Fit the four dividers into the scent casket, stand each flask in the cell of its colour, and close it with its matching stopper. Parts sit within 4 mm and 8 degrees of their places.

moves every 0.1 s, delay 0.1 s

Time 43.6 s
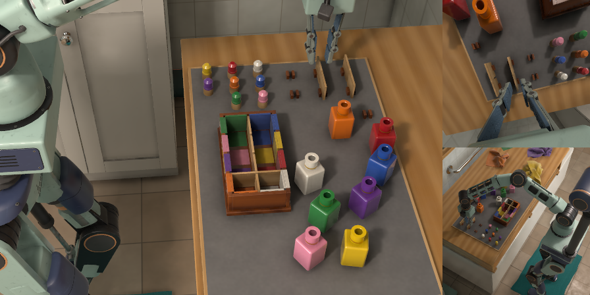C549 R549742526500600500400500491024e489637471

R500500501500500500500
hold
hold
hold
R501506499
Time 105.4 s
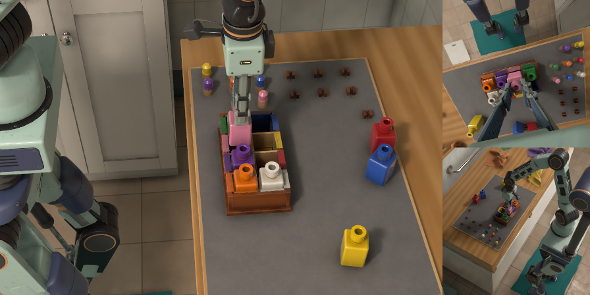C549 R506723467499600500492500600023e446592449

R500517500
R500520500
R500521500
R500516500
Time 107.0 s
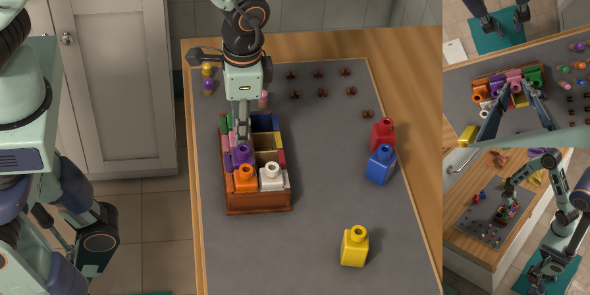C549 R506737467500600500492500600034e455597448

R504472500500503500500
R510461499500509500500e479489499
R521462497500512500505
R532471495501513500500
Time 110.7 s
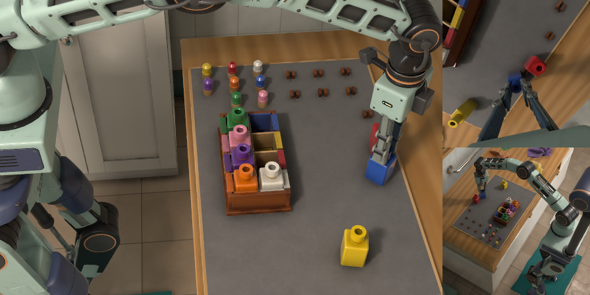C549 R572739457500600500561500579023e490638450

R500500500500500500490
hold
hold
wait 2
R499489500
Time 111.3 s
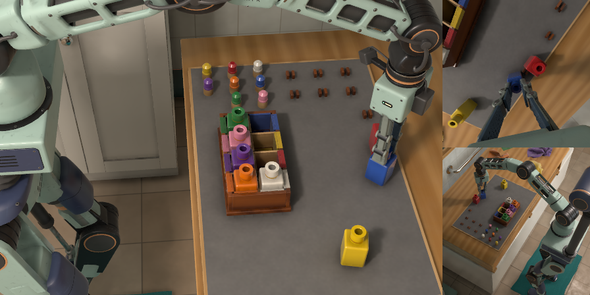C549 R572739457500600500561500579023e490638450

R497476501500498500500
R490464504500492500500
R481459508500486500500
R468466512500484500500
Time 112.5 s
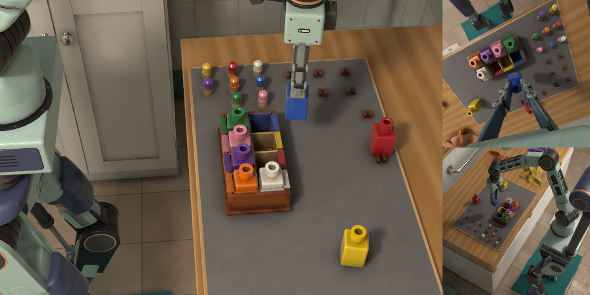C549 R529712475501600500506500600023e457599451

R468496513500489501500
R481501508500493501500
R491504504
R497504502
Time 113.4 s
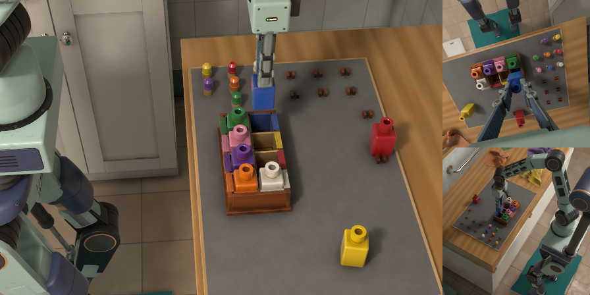C549 R516712480500600500492500600023e448593453

R501519500500499500500
R501526500
R500527500
R500522500
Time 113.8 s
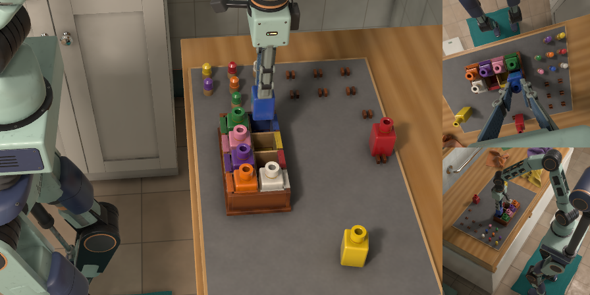C549 R517719480499600500491500600023e452595453

R500516500
R500515500
R500517500
R500520500
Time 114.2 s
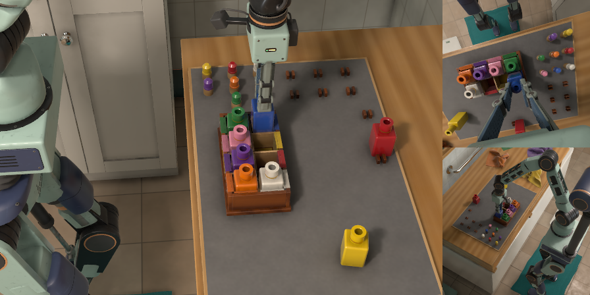C549 R517728480500600500491500600023e457599453

R500521500
R500517500
R500510500
R500504500
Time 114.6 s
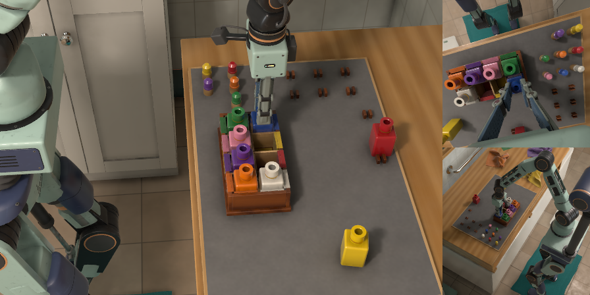C549 R517736480499600500491500600023e462602453

hold
hold
R500504501500500500512
hold
hold
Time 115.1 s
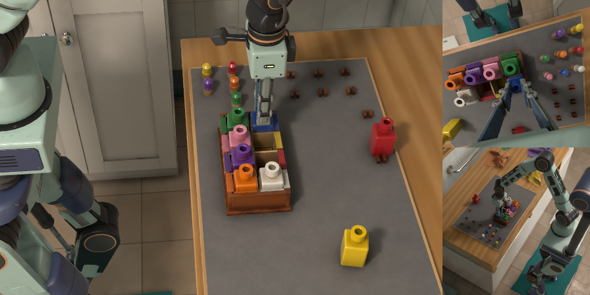C549 R517737479500600500491500600026e463602453

hold
R500496500
R500485500
R505473499
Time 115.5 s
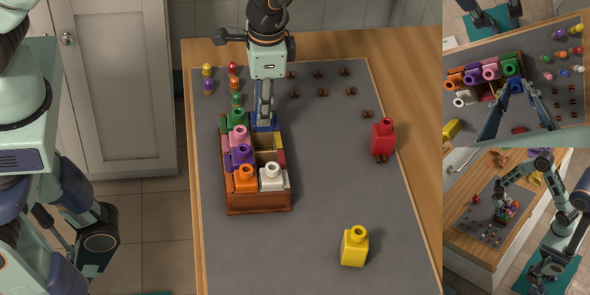C549 R517736480500600500491500600035e462602453

R513465498500501500500e488492494
R525470497500502500505e499500493
R538482496500502500500
R548495496500502500500
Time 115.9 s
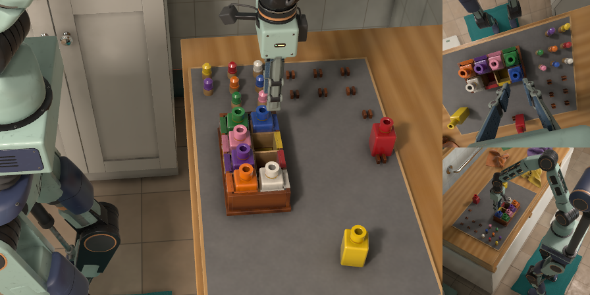C549 R521725479500600500492500600036e458599452

R553503496500502500500
R555506495500502500500
R554506495500503500500
R555507494500503499500
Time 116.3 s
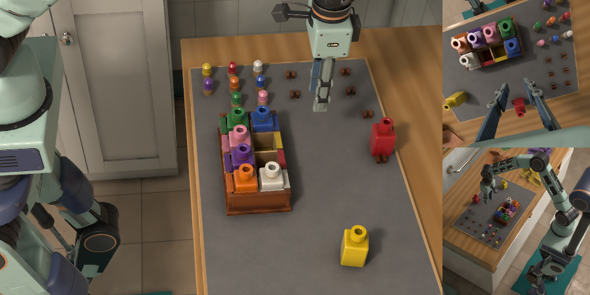C549 R545723477499600500496500600040e472611451

R554507495500502499500
R547509496500502498500
R537512497500502498500
R525513498
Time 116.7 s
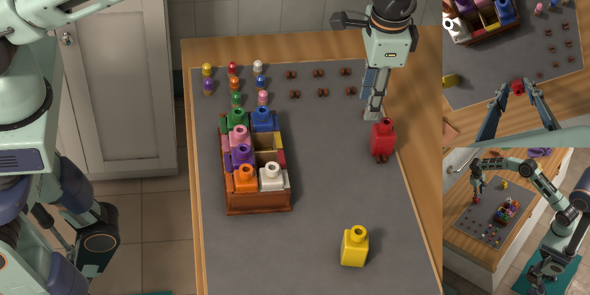C549 R568726474499600501500499600040e486630454

R513512499
R506508500
hold
hold
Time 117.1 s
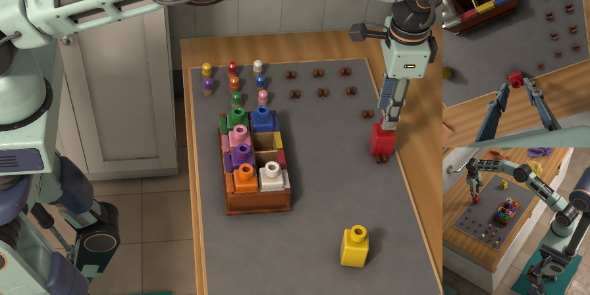C549 R575731474499600500500500600040e491640457

R500500500
hold
hold
R501506500
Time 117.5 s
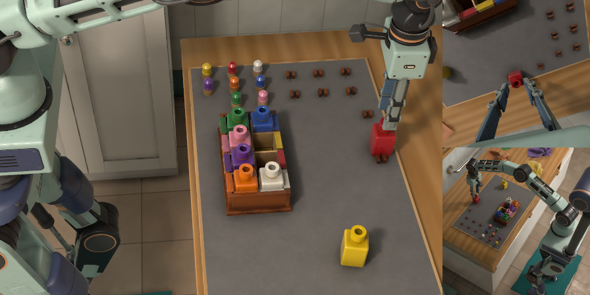C549 R575731474500600500500500600040e491640457

R501513501
R501516501500499500500
R500514500500498500500
R500510500
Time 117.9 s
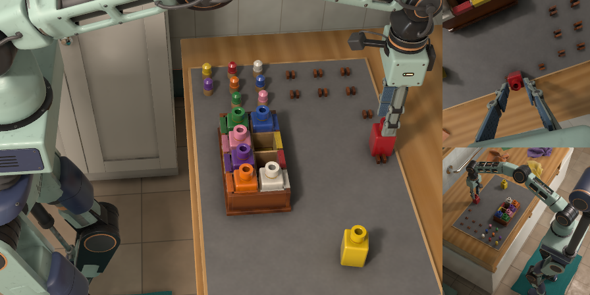C549 R575736474500600500500500600040e492642457

R500507500
hold
hold
R500500500500500500476
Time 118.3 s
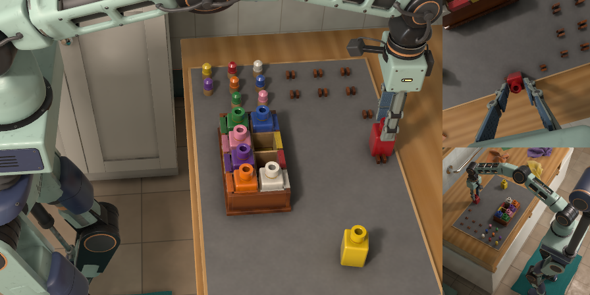C549 R575739474500600500499500600040e492644457

hold
R500500500
hold
hold
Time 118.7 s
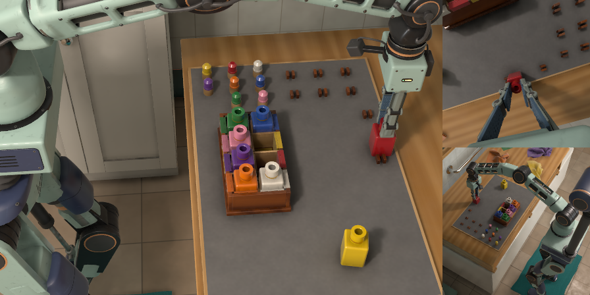C549 R575739474500600500499500600024e492644457

hold
hold
R500500500500500500490
hold
hold
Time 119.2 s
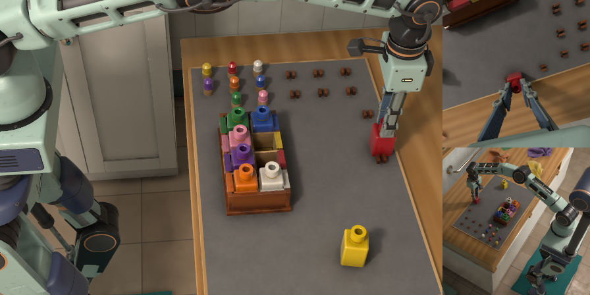C549 R575739474500600500499500600023e492644457

hold
hold
R499488500
R497476499
R490464496500499500500
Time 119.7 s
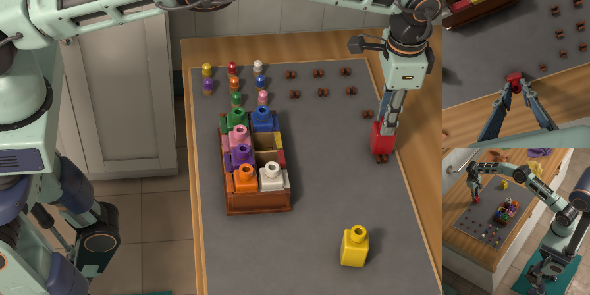C549 R575736474500600500499500600023e492643457

R481460494e483462488
R468465490e475454482
R457474485500499501500
R451482483
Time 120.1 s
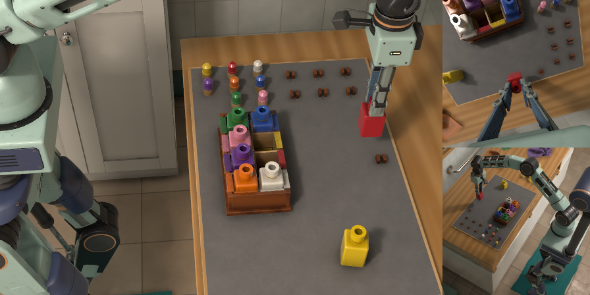C549 R567722471501600500498500600023e484627452

R450486484500499501500
R449488484500498501500
R449487484
R451488484500499501500
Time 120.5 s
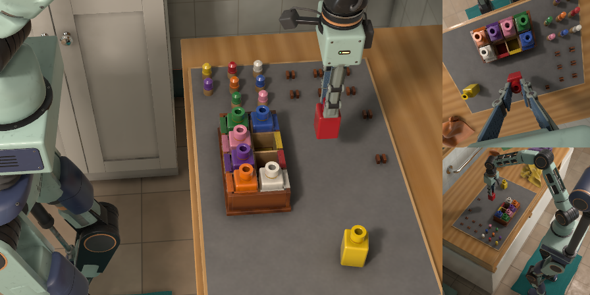C549 R542715464501600500495500600023e467607446

R453489485
R459492487500499502500
R467496489
R480501493
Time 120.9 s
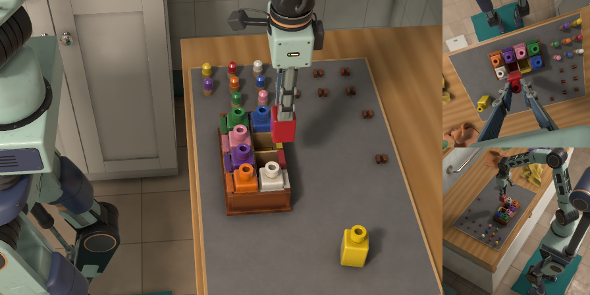C549 R522710457501600500494500600023e450595445

R490504497
R496504499
hold
hold
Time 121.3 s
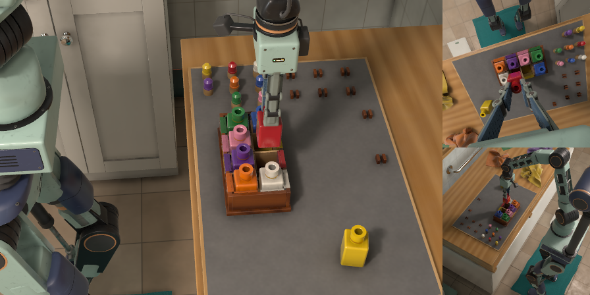C549 R518712456500600500494500600023e446593445

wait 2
R501509500
R502519500
R501526500500499500500e514509493
R501527500
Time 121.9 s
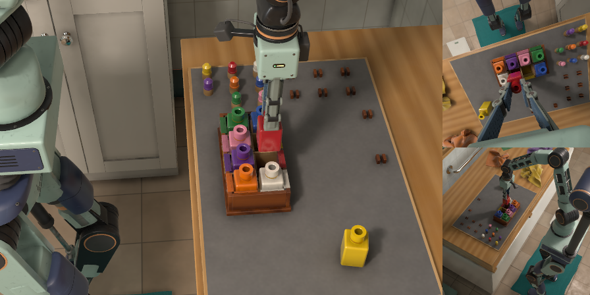C549 R519716456499600500494500600023e449594445

R500522499500500499500
R500516500
R499515500
R500517500
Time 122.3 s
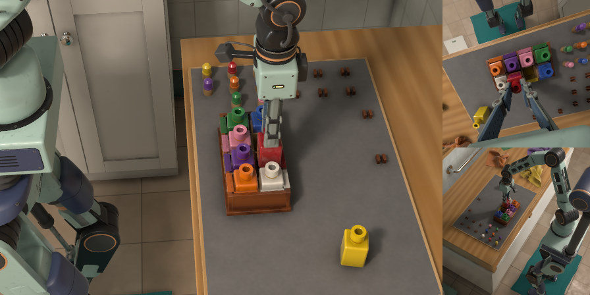C549 R519726456500600500493500600023e454598443

R500520500
R500521500
R501516500
R500510500
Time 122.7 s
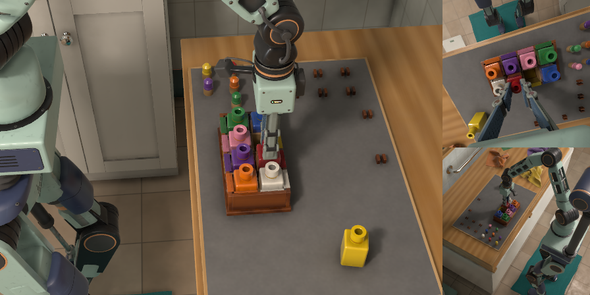C549 R519735456500600500493500600023e459601442

R500504500
hold
hold
R501504501500500500512
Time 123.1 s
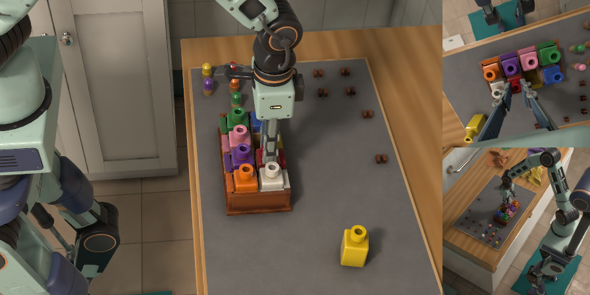C549 R519736456500600500493500600023e460602442

hold
hold
hold
R500496500
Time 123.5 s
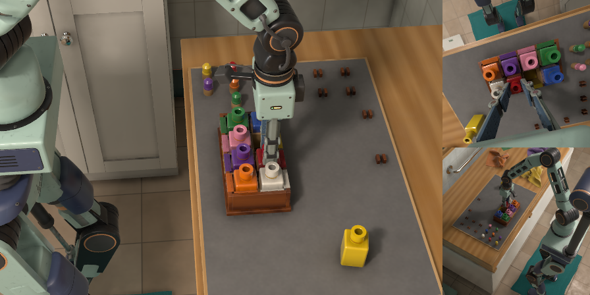C549 R519737456500600500493500600034e460603442

R500486499
R502472496500502500500
R507460491500503500500
R514462483500504500505
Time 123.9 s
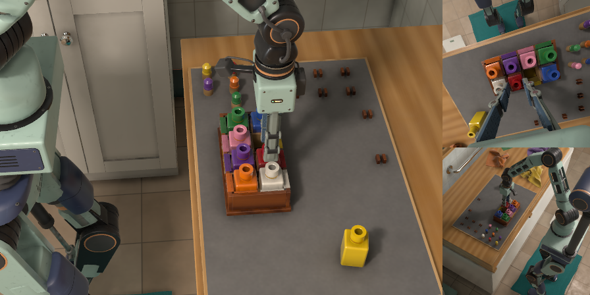C549 R519731455500600500494500600035e457600442

R521474474500504501500
R528488466500504501500
R532502461500505500500e519519480
R533511460500505500500e524524478
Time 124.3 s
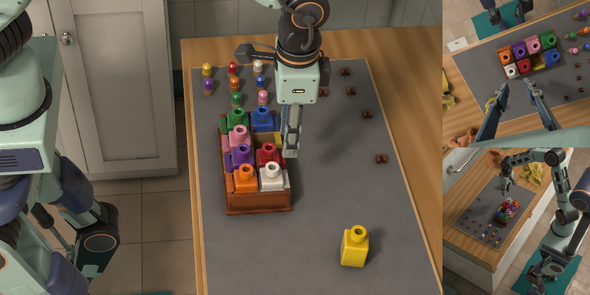C549 R528718445500600500500500600040e455600439

R533516459499504500500
R533518460499505499500
R532518462500505499500
R528516465500504499500
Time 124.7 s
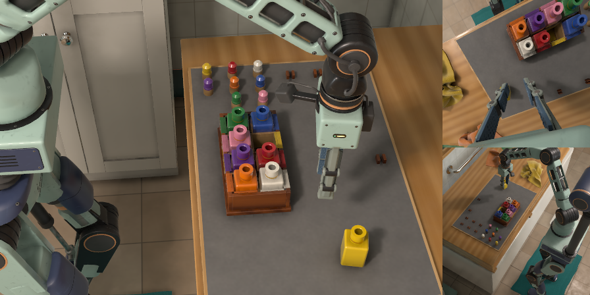C549 R543725427499600500508500600040e466612430

R523513471499503499500
R517509479499502499500
R511506487499502499500
R506504493
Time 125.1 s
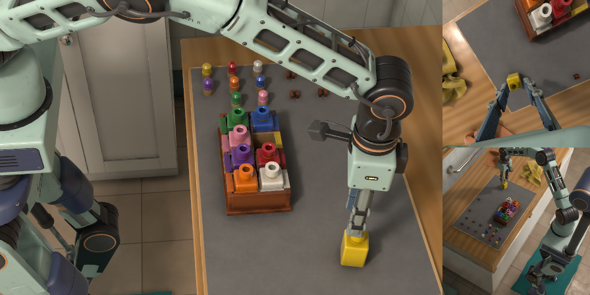C549 R553730414499600501513499599040e474623425

hold
hold
hold
hold
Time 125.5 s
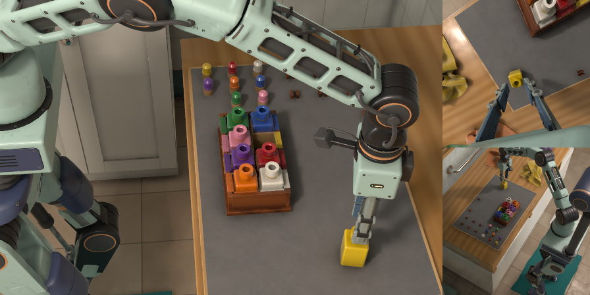C549 R554731412500600500514500599040e475625425

hold
R501506500
R501512501500499500500
R501516501
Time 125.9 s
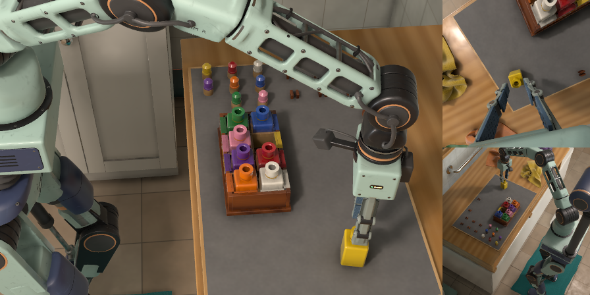C549 R554733412500600500514500599040e475625425

R500514500500499500500
R500511500
R500507500
hold
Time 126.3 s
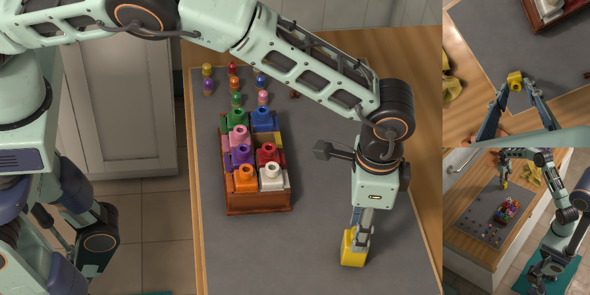C549 R555739413500600500512500599040e477628424

hold
R499500500500500500476
hold
hold
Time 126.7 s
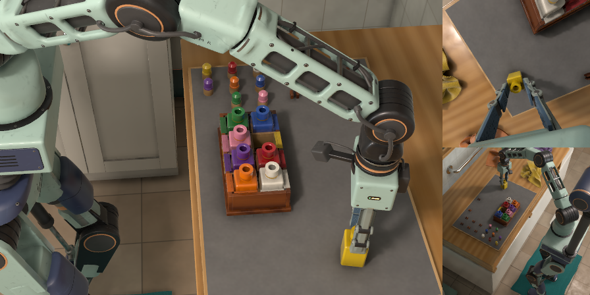C549 R554739413500600500512500599036e477628424

hold
hold
hold
hold
R500500500500500500490
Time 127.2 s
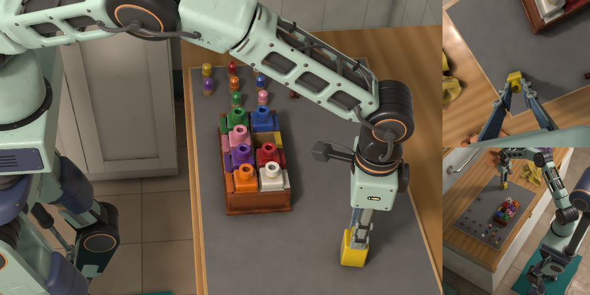C549 R554739412500600500512500599023e477628424

hold
hold
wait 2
R500490500
R499478502500499500500
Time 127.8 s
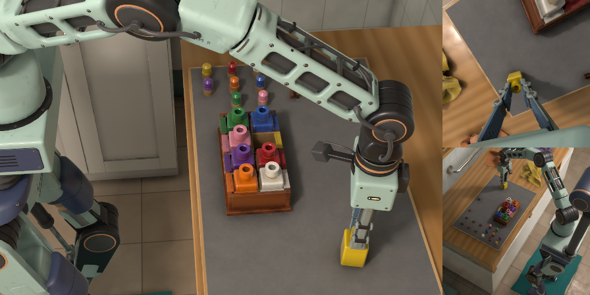C549 R554739412500600500512500599023e477628424

R494466509500498500500
R489460516500497500500
R483462525500496500500e479470509
R478469533500496501500
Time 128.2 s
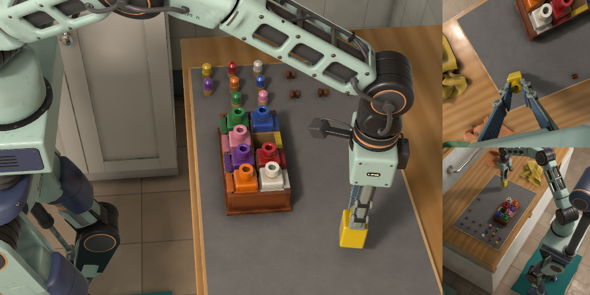C549 R553728415500600500510500599023e472620427

R475478538500496501500
R474484541500496501500
R472489542501496501500
R472491541501496500500
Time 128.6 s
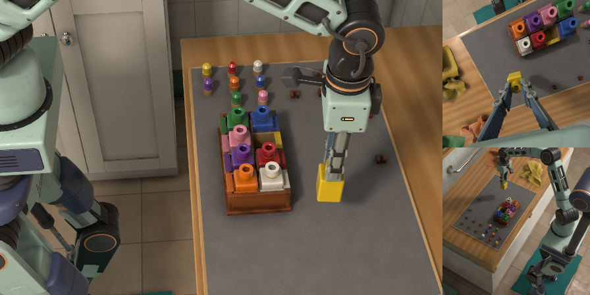C549 R541715432500600499503501600023e462607434

R472492542501496500500
R472493543500497501500
R473494542500497501500
R474495540500496501500
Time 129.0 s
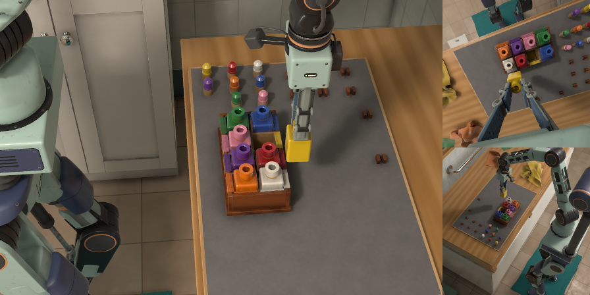C549 R529712451501600500498500600023e453598442

R477496534501496501500
R483499526
R489502516501499500500
R494504508
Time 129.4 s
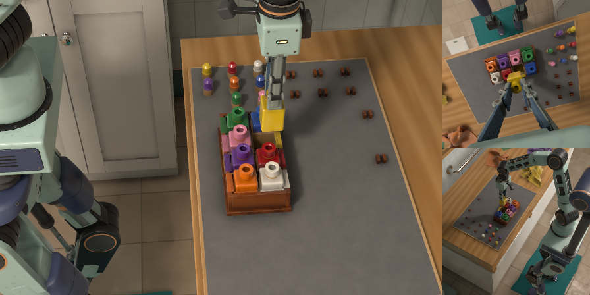C549 R520710464500600500493500600023e447593449

R498503503
hold
hold
hold
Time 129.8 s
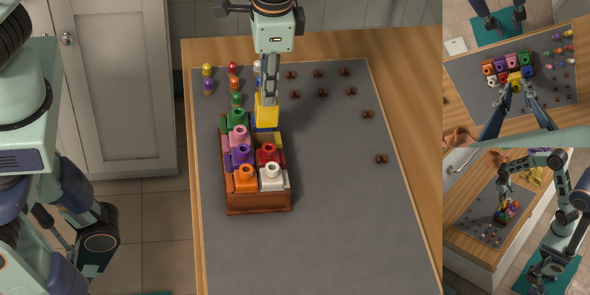C549 R518712468500600500492500600023e447593449

hold
R500509500e507503495
R500519500
R501526500500499500500
R500527500
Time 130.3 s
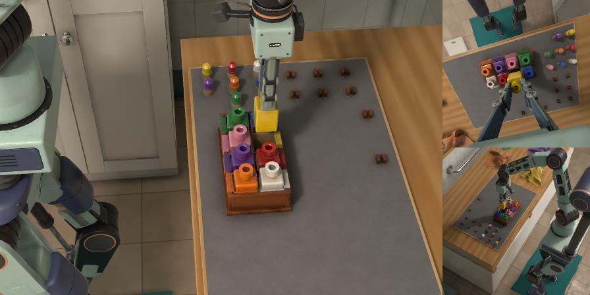C549 R518716468500600500492500600023e449594448

R500521500
R500516500
R500515500
R500517500
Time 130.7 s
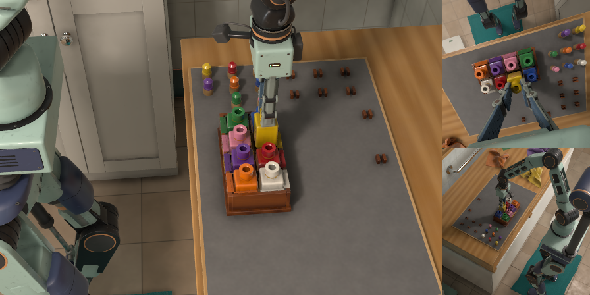C549 R518726468500600500491500600023e455598447

R500520500
R500521500
R500516500
R500510500
